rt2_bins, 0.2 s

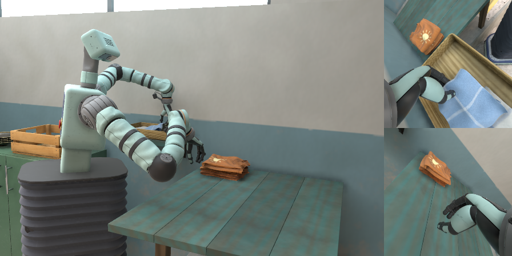R 442 -168 953, 0 0 -100, 95 33 0, 19, tips 13 24 105, 18 55 105, 3 56 105. L 456 388 1021, -40 38 -83, -60 58 55, 1, tips 12 -34 103, 18 -47 104, 3 -49 104. Base. Camera -69 -1501 1324, 34 92 -16, 94 -34 3

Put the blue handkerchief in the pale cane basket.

0 128 128 128 128 128 128 195 128 128 128 128 128 128 128 128 128 135 121 121 127 128 128 255 128 128 128 128 128 128 128 128 128 128 128 128
